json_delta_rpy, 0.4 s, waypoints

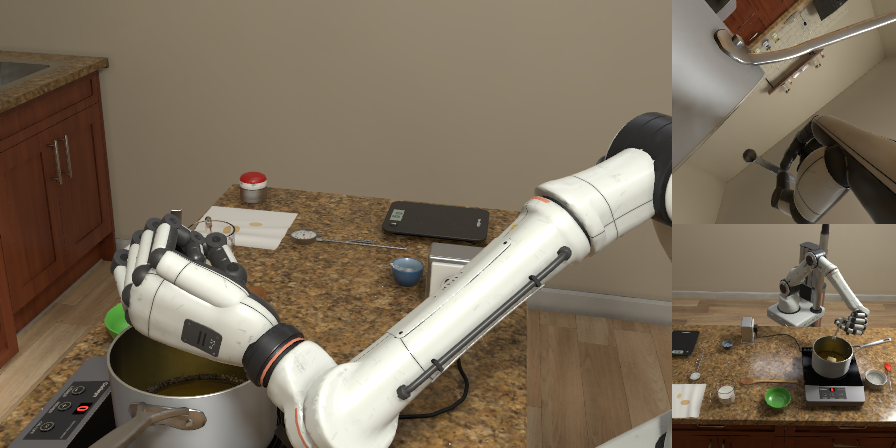R 390 633 332, 89 -32 34, 28 95 16, 0, tips 25 52 154, 27 76 156, 9 63 93, -14 60 83, -31 58 75. Camera -383 919 696, 77 -50 -40, -54 -84 2

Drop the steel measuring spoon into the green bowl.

{"arm": {"position": {"x": 4.7, "y": -1.7, "z": 9.6}, "rotation": {"roll": 1.6, "pitch": 0.8, "yaw": -0.5}, "thumb": {"thumb_x": 1.2, "thumb_y": 3.6, "thumb_z": -1.7}, "index": {"index_x": 0.4, "index_y": -3.1, "index_z": -2.0}, "middle": {"middle_x": -0.1, "middle_y": 0.0, "middle_z": 0.5}, "ring": {"ring_x": -0.1, "ring_y": 0.2, "ring_z": -0.1}, "little": {"little_x": 0.4, "little_y": 0.0, "little_z": -0.1}}}
